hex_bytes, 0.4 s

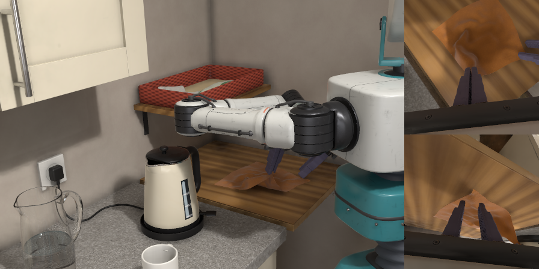R 313 637 1433, -63 76 18, -27 0 -96, 30. L 188 577 1325, -17 91 39, 91 0 41, 2. Base. Camera 672, -1 33 95, 100 4 0

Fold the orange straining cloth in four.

7F08047F2800800800C497F48307FB800800800F74800800800
